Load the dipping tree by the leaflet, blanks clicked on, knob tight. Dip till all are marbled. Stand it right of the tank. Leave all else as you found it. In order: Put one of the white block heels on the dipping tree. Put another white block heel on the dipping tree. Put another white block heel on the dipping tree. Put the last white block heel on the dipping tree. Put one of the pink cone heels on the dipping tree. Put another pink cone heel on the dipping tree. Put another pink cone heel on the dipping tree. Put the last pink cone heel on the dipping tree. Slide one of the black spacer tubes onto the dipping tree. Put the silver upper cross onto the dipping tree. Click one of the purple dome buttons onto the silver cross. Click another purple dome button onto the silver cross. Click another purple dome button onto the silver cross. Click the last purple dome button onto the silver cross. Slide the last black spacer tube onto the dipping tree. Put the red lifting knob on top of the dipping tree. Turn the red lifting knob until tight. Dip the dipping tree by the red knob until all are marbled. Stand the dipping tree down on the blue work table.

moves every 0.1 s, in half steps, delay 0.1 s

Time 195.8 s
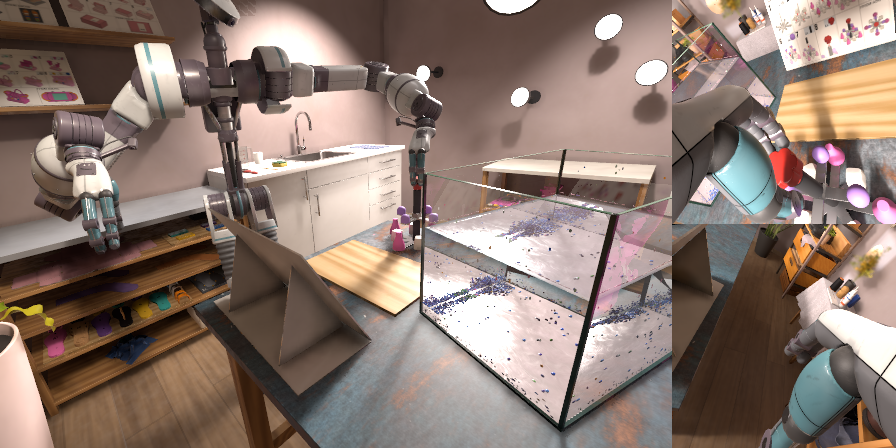C520 R368556412500600501546501411119t521486652i530630654m506630655e272551494 L568558511500600501518499598058t521481653i530403655m506403655e548463637

L496500499498448499500e489488518
L498500499498450499500
L499498498498452499500e492502512
L496508499500450500500
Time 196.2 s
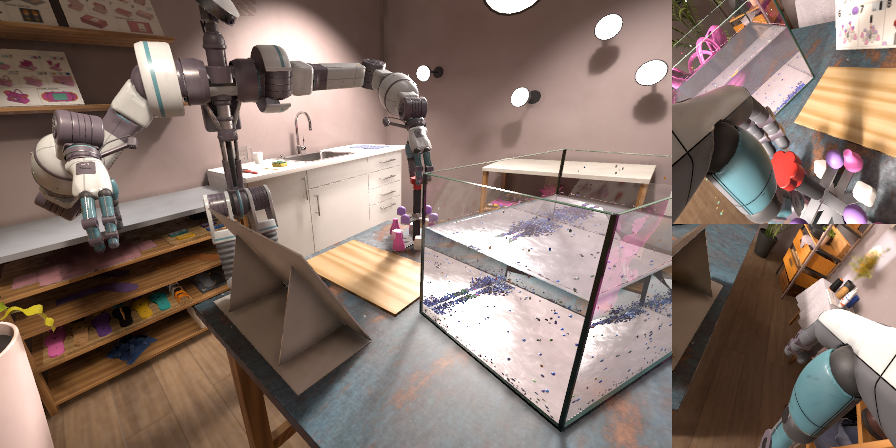C520 R368556412499600500546501411119t521486652i530630654m506630655e272551495 L568557510500600501480499598058t521481653i530403655m506403655e546461640

L499500496499448498500
L501496498501446498500
L500500500501444498500
L501500498501436498500
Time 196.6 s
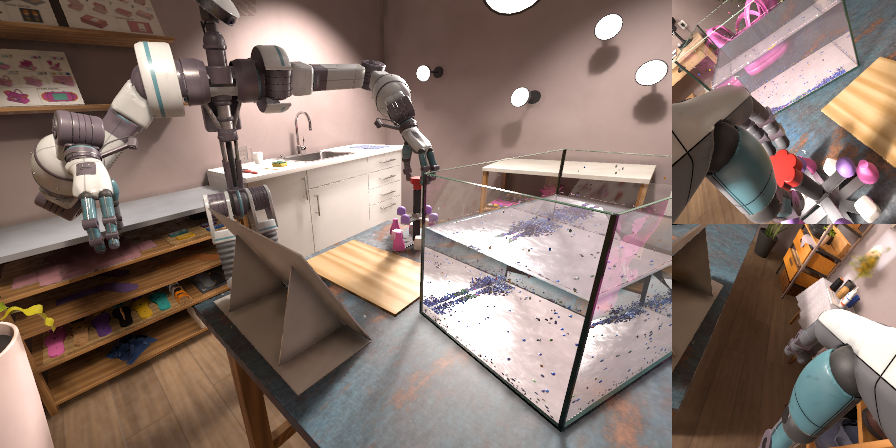C520 R368556412499600501546501411119t521486652i530630654m506630655e272551495 L567558510499600500445499583058t521481653i530403655m506403655e546463639

L501500496500426500500
L503502497502416501500
L503502497502404499500
L501502498502402499500t500498500i500503500m500503500
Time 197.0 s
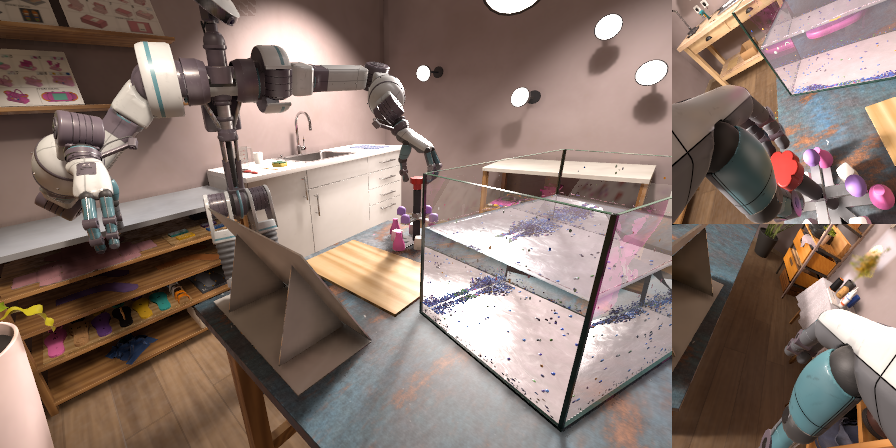C520 R368556412499600501546501411119t521486652i530630654m506630655e272551495 L568558509499600499409500541058t521481653i530403655m506403655e553467629

L501502498504418499500t500495500i500505500m500505500
L500502500504440499500i500505500m500505500
L499502502504464499500t500496500i500505500m500505500
L499502502504482501500t500497500i500505500m500505500
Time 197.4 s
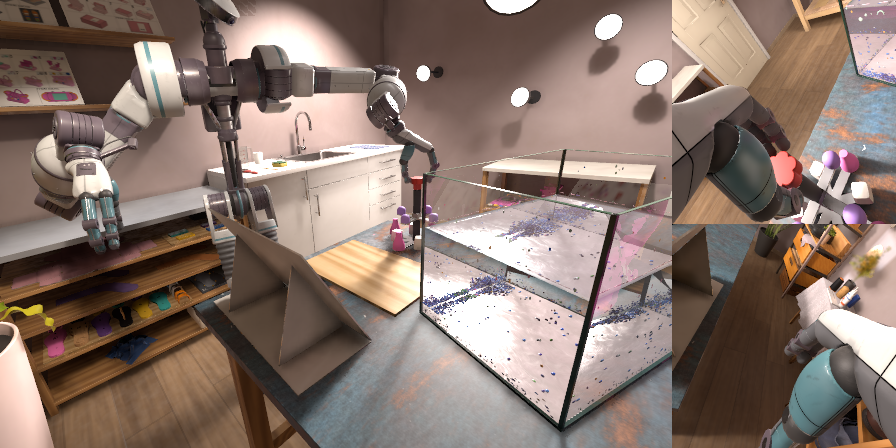C520 R368556412499600501546501411119t521486652i530630654m506630655e272551494 L569558509500600498401500488049t521477653i530408655m506408654e558472615

L499500502504496501500t500497500i500505500m500505500
L498502501502504501500t500501500i500505500m500505500
L498502499502510501500t500497500i500503500m500502500
L498502501500526500500t501477495i500514496m500507497
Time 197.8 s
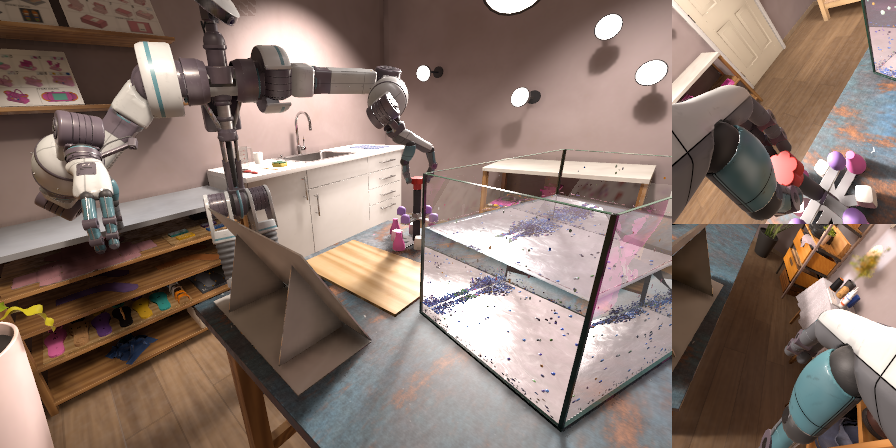C520 R368556412499600501546501411119t521486652i530630654m506630655e272551495 L569558509500600500401500486044t522476653i530413655m506412655e559472615

L496502501500562500500t504459487i499525491m501513495
L495500503500590500500t505451482i499531489m501517494
L495500503498602501500t505453482e453472597
L496498505498598501500t505452482i500533489m501518494
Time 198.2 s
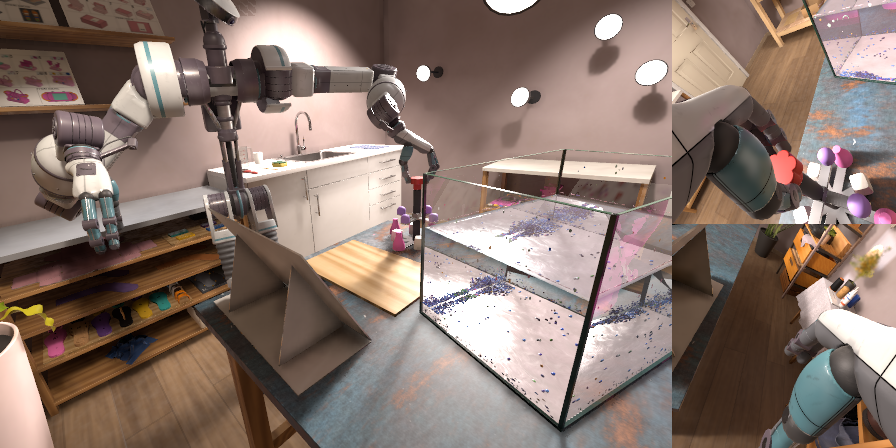C520 R368556412500600501546501411119t521486652i530630654m506630655e272551495 L568558509501600501406500533039t522472653i529414654m506412654e552467629

L497498503498588501500t505453482i500533488
L497500503498578501500
L499500504498570501500
L499500504498560501500
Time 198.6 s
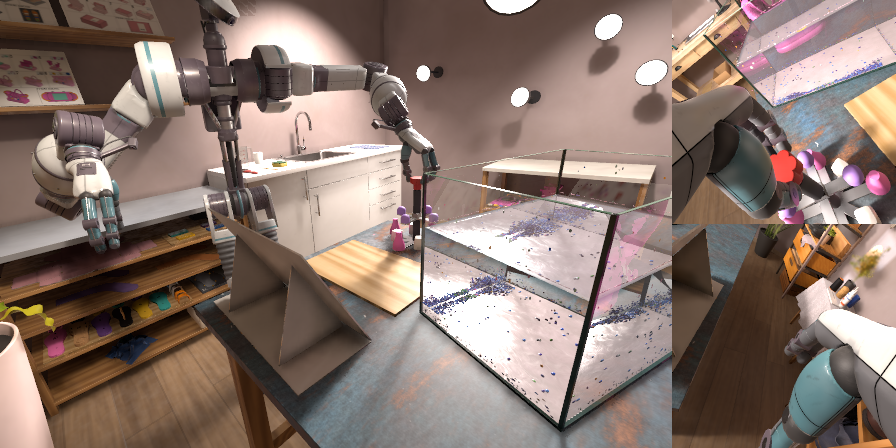C520 R368556412500600501546501411119t521486652i530630654m506630655e272551495 L568558510501600501442500582039t522472653i530413654m506412654e546463639

L499500504498552501500
L501500504499550502500
L501500504499550502500
L501500504500550500500
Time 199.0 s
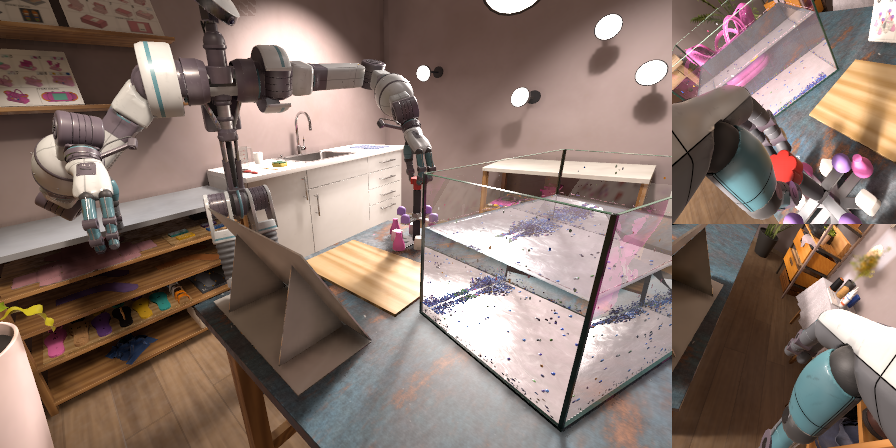C520 R368556412499600501546501411119t521486652i530630654m506630655e272551495 L567558510500600501478500598039t522472653i530413654m506412654e546461639

L501500502500550500500
L503500503499550502500
L503500503499550502500
L503500503500558500500
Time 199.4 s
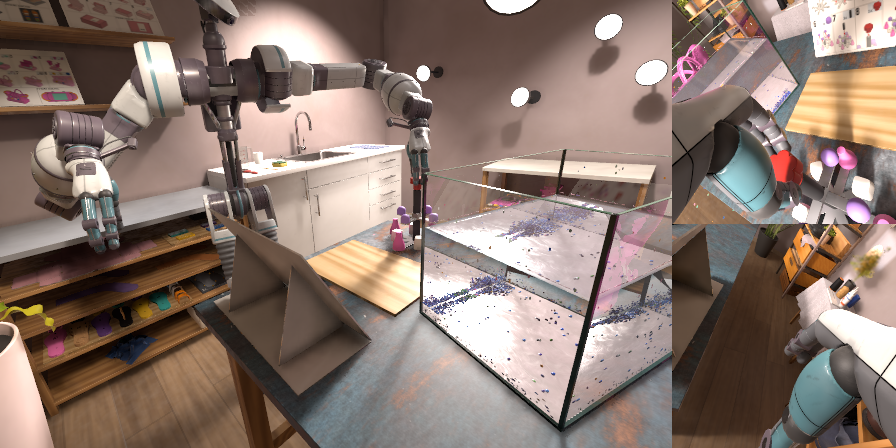C520 R368556412499600501546501411119t521486652i530630654m506630655e272551495 L567558510500600500514500599039t522472653i530413654m506412654e548462636

L503500503500568500500
L503500503499576502500
L505500504502586501500
L505500504502598501500
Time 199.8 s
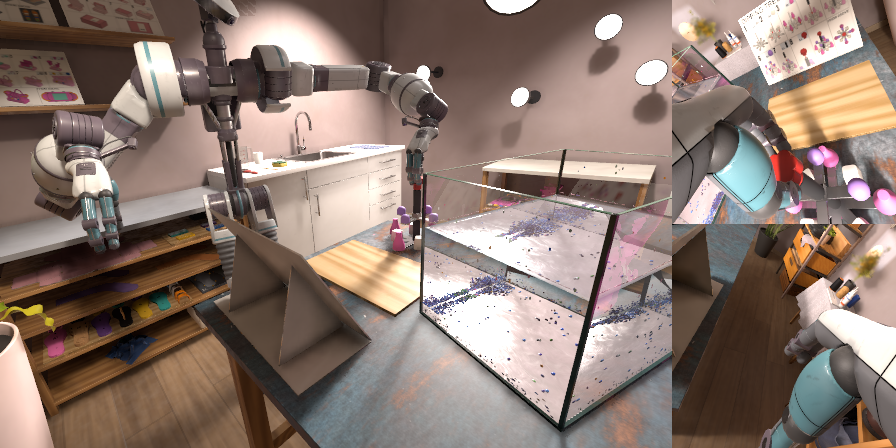C520 R368556412499600501546501411119t521486652i530630654m506630655e272551495 L568558511501600500560500580039t522472653i530413654m506412654e554467627

L506500502502604501500
L508500502502606501500
L506500500502606501500e533526403
L506500500502606501500
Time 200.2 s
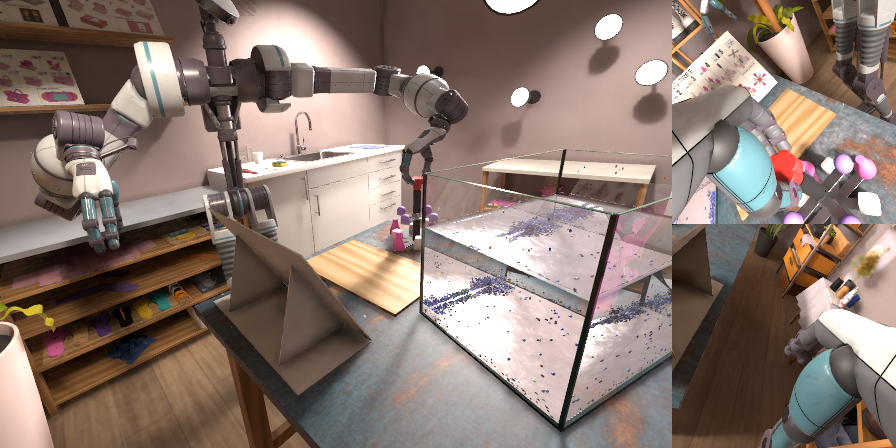C520 R368556412499600501546501411119t521486652i530630654m506630655e272551494 L568558511500600499599500517039t522472653i529413654m506412654e561473609

L507500498502606499500
L507500498502604499500t502464488i500526492m500514495
L505500497502604499500t500487498i500509499m500505499e512508435
L505500497502598499500t501500500i500499500m501500500
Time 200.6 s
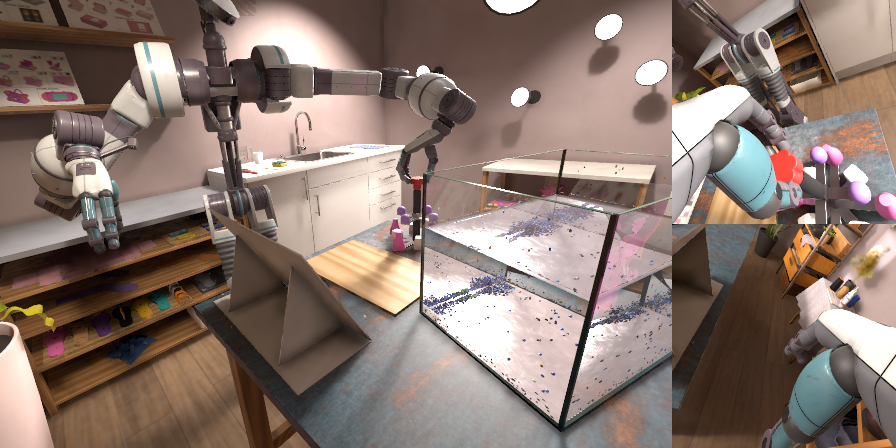C520 R368556412499600501546501411119t521486652i530630654m506630655e272551494 L569558511500600499583500444039t521472653i530413654m505412654e564476594

L505500497502564499500t501500500m501499500
Lt501500500
Lt500501500i500500499m500500499
Lt500503500i500498500m500498500
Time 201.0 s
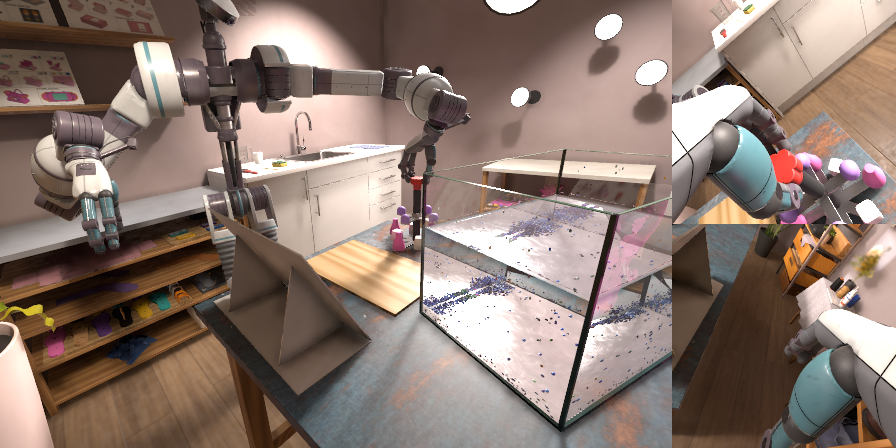C520 R368556412499600501546501411119t521486652i530630654m506630655e272551495 L569558510500600500557500418044t522474653i530410655m506409655e565477590

Lt500507500i500494500m500494500
Lt500508500i500491500m500491500
Lt499505500i500494500
Li500499500m500498500
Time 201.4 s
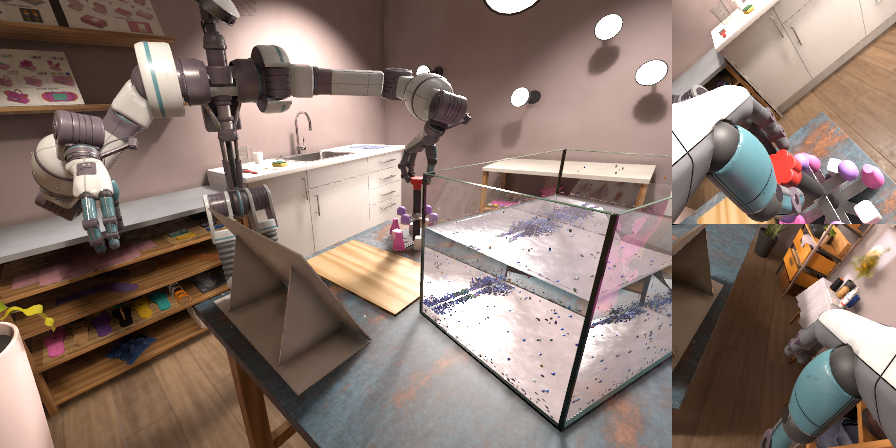C520 R368556412499600501546501411119t521486652i530630654m506630655e272551495 L569558510500600500557500418058t522481653i530403655m506402655e565477590

L498500499500488500500i500501500m500502500
L498500501500448500500t500499500
L499500504500410500500
L501500504500392500500
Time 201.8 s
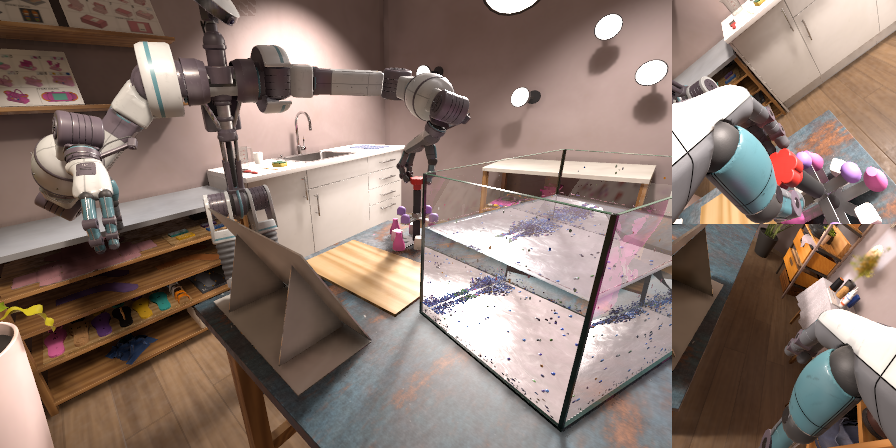C520 R368556412500600501546501411119t521486652i530630654m506630655e272551495 L569558510501600500575500434058t521481653i530403655m506403655e564477594

L499500504498390501500
L497498503498390501500
L497498503498390501500
L496498501498390501500
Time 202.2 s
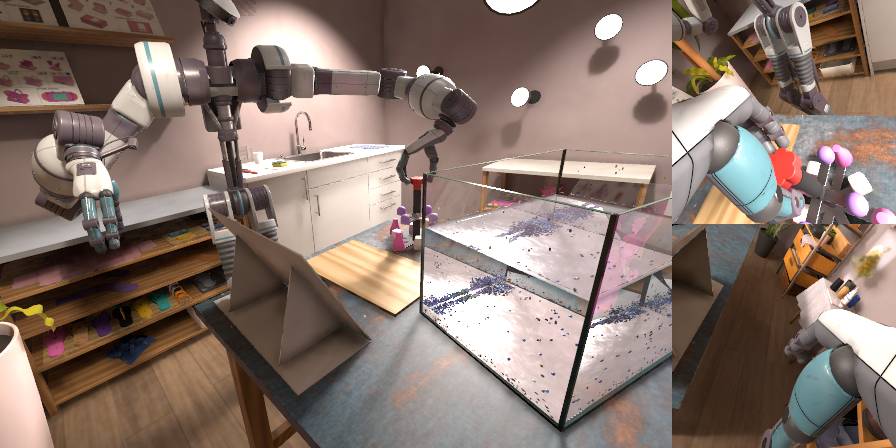C520 R368556412500600501546501411119t521486652i530630654m506630655e272551495 L569558511501600501600499508057t521481653i530403655m506403655e560473610

L496498501498390501500
L496498501496390501500
Re500500500 L498498501496394501500e457468590
L498498499496410501500
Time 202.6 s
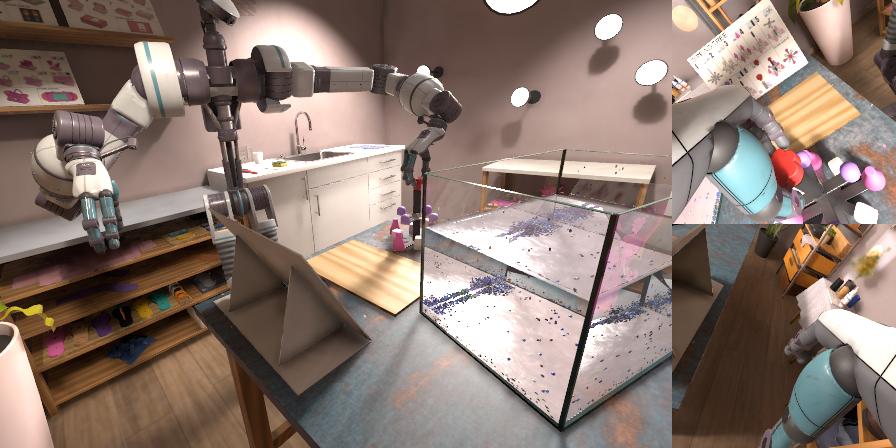C520 R368556412500600501546501411119t521486652i530630654m506630655e272551495 L568558511500600502564498577057t521481653i530403655m506403655e553466629

L497498497496426499500
L496502499498434499500
L497500497498440499500
L499498498498446499500
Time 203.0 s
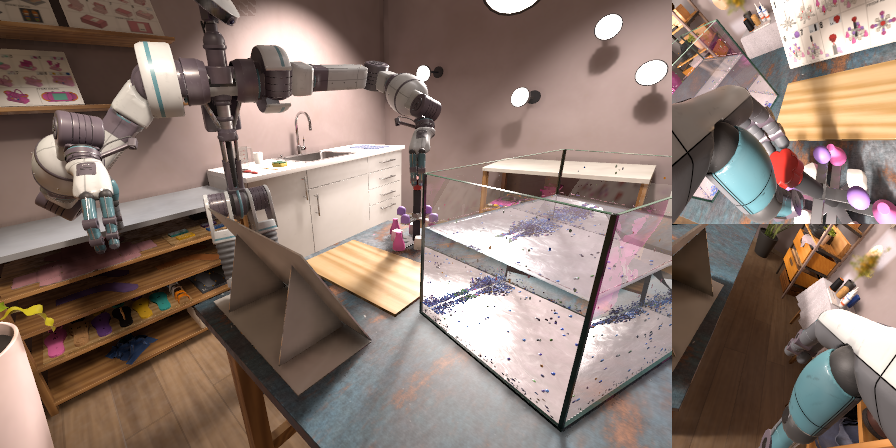C520 R368556412499600501546501411119t521486652i530630654m506630655e272551495 L568558511500600501515499599057t521481653i530403655m506403655e548462637

L498498499498450499500
L498500499498450499500
L499498498499450498500e492502512
L497500497501448498500
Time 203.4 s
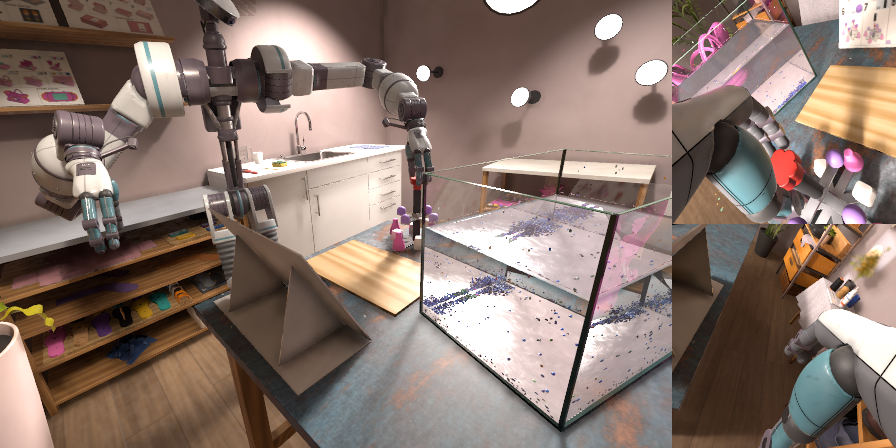C520 R368556412499600501546501411119t521486652i530630654m506630655e272551495 L568558510499600501478499598057t521481653i530403655m506403655e546460640

L499500498501446498500
L499502498500446500500
L501500498500440500500
L501500498501430498500
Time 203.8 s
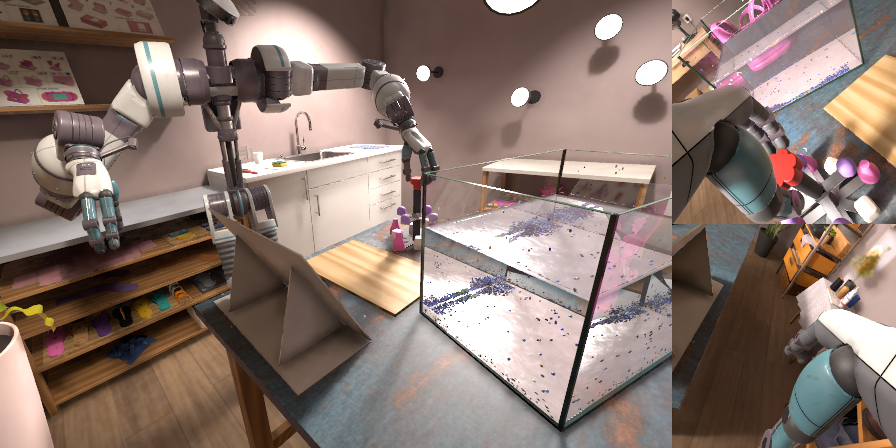C520 R368556412499600501546501411119t521486652i530630654m506630655e272551495 L567558510499600500442499581057t521481653i530403655m506403655e547462638

L501500496501422498500
L503500497501410498500
L503500497502400499500i500501500m500501500
L501502498504410499500t500496500i500504500m500505500
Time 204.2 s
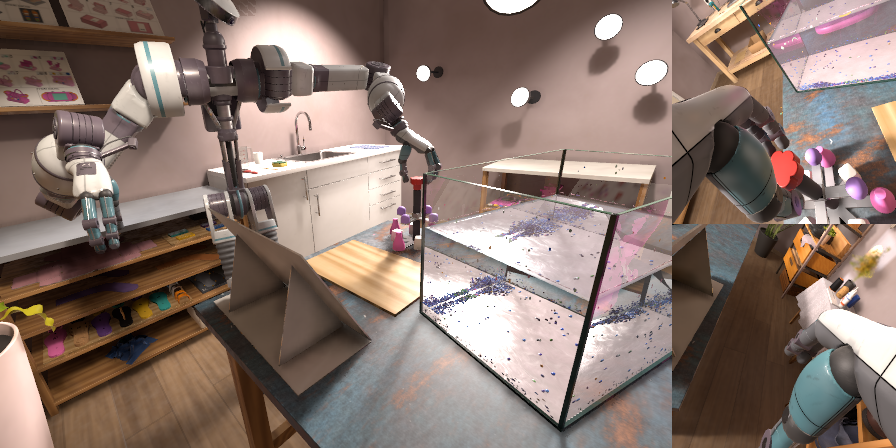C520 R368556412499600501546501411119t521486652i530630654m506630655e272551495 L568558509500600498406500533057t521481653i530403655m506403655e554468626

L501502498504430499500i500505500
L500500500504454499500t500496500i500505500m500505500
L499500502504474499500t500496500i500505500m500505500
Li500505500m500505500
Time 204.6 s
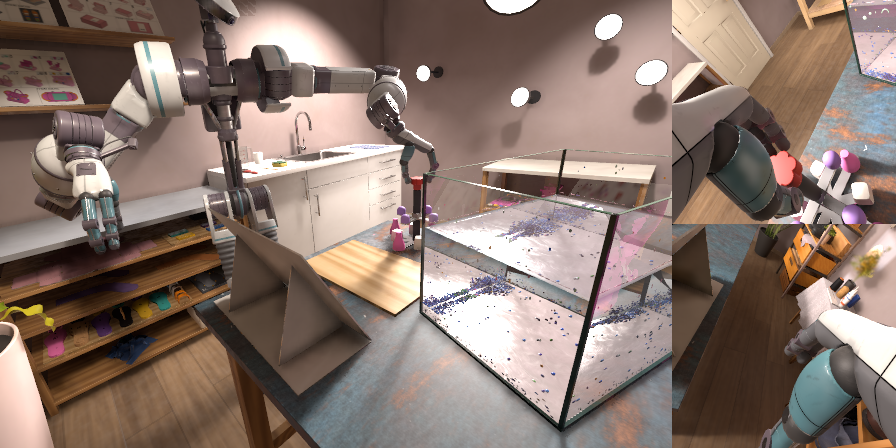C520 R368556412499600501546501411119t521486652i530630654m506630655e272551495 L568558509500600499401500488048t522477653i530408655m506409655e558472615

Lt500497500i500505500m500505500
L498502499502506501500t500501500i500505500m500500499
L498502499502514501500t501487498i500508498m500505498
L498502501500544500500t502468491i500519494m500511496
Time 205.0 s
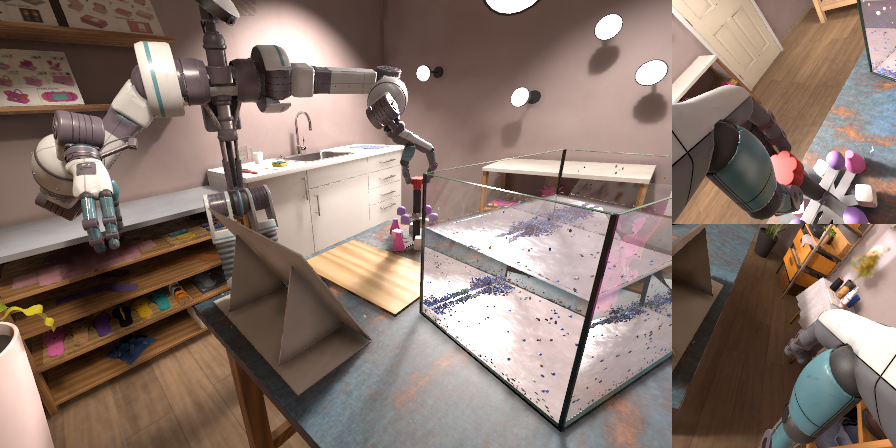C520 R368556412499600501546501411119t521486652i530630654m506630655e272551495 L569558509500600500401500489044t522476653i530412655m506411655e558472616

L496500501499580502500t505452482i500530489m501517494
L495500503498598501500t505452482i500530490m501517495e455468596
L496498505498600501500t505452481i499532489m501518494
L497498503498590501500
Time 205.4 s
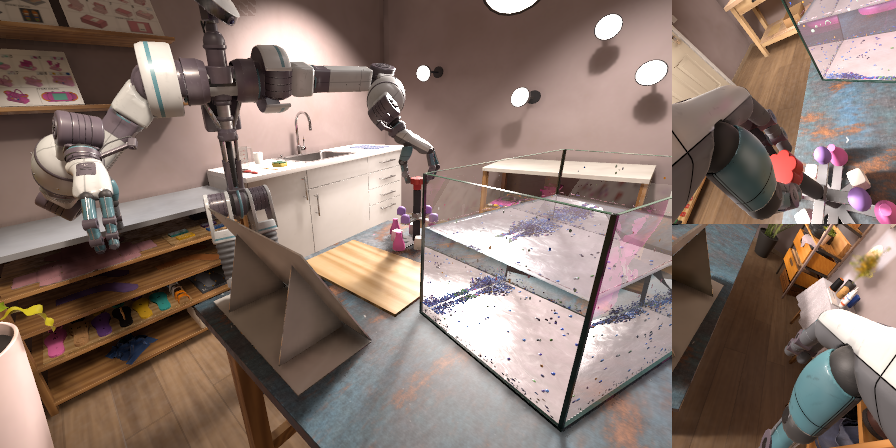C520 R368556413500600501546501411119t521486652i530630654m506630655e272552494 L568558509500600501410500544039t522472653i531414654m506412654e551466632

L499500504498578501500t505453482m500519494e469478554
L499500504498570501500
L499500504498564501500
L501500504499556502500
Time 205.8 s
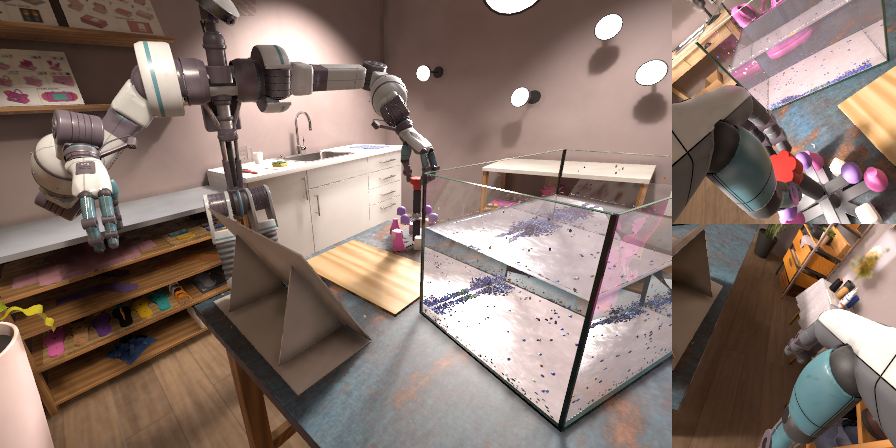C520 R368556412499600501546501411119t521486652i530630654m506630655e273551495 L567558510501600501447500585039t522472653i530413654m505412654e546462639

L501500504499550502500
L501500502499550502500
L501500502499550502500
L503500505499548502500
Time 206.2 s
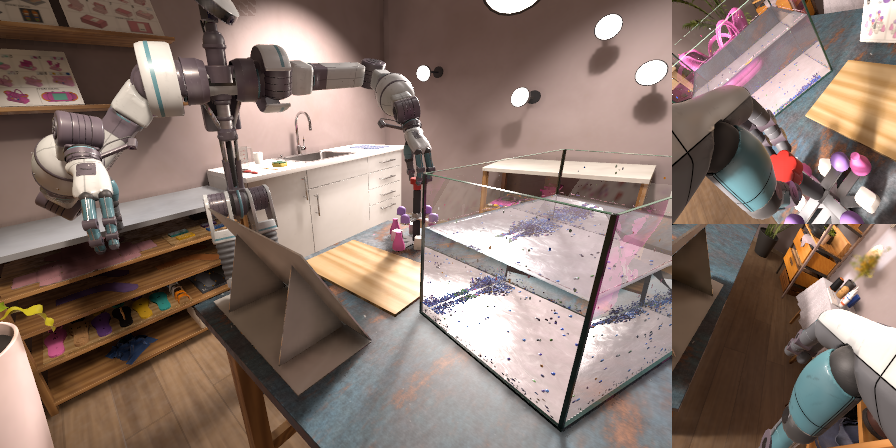C520 R368556412499600501546501411119t521486652i530630654m506630655e273551495 L567558510501600501483499599039t522472653i530413654m505413654e547461639

L503500503499548502500
L503500503500550500500
L503500503500554500500
L503500503499562502500
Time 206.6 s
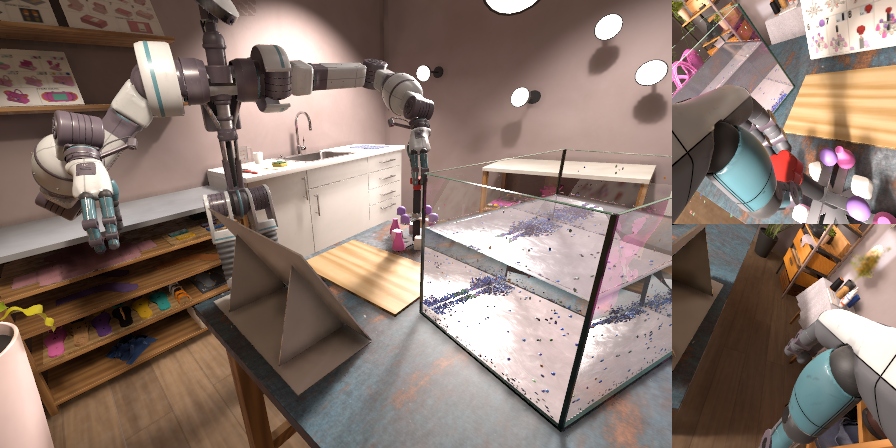C520 R368556412499600501546501411119t521486652i530630654m506630655e272551495 L567558510501600500519499598039t522472653i530413654m505412654e549462636

L505500504499572502500
L505500504500584500500
L506500502502594501500
L508500502502602501500
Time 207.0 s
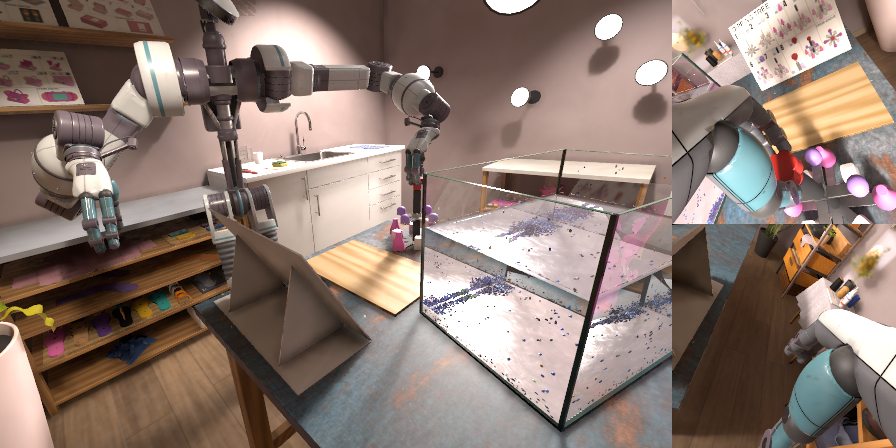C520 R368556412499600501546501411119t521486652i530630654m506630655e273551495 L568558511501600499568500574039t522472653i530413654m505412654e555468624

L508500500502604501500
L506500500502604501500
L506500500502604501500
L507500498502604499500e525522409
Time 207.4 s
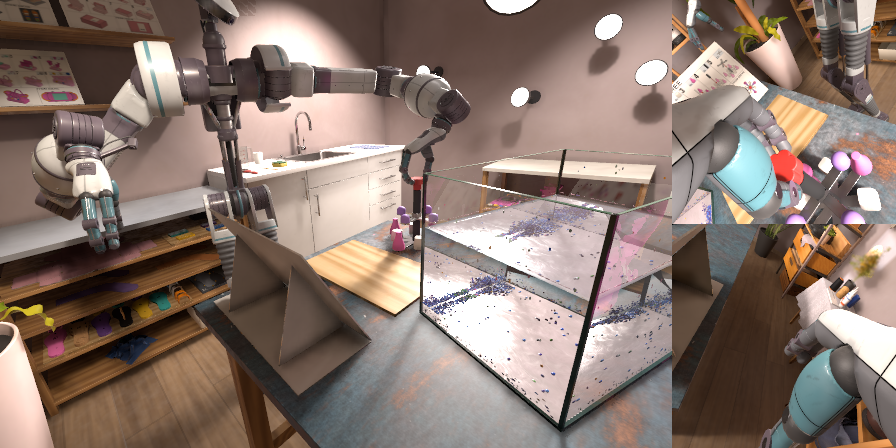C520 R368556412499600501546501411119t521486652i530630654m506630655e273551495 L568558511500600499600500507039t522472653i530413654m505412655e561475607

L507500498502606499500
L507500498502606499500t501475493i500517495m501510497
L505500495502604499500t501500500i500500501m500501500
L505500495503582497500t500501500i500499500m500499500e508504457
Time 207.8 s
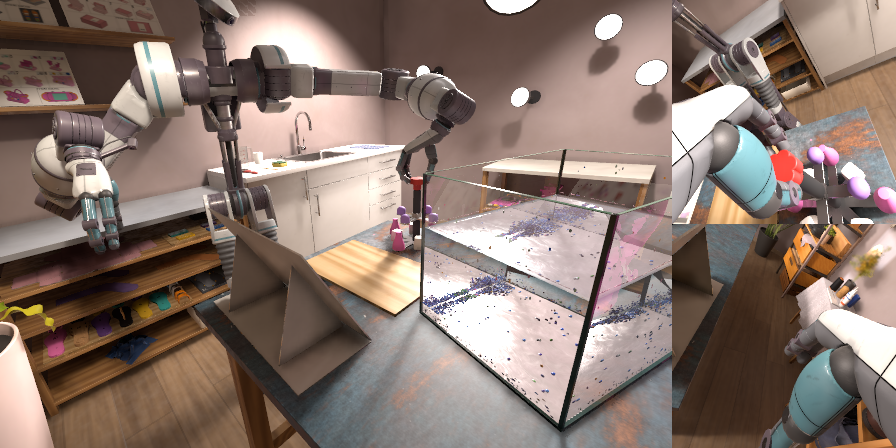C520 R368556412499600501546501411119t521486652i530630654m506630655e272551495 L569558511499600499577500436040t522472653i530413654m505412655e564478593

L503500497503542497500
Lt500501500i500501500
Li500501500m500500499
Lt500505500i500497500m500496500
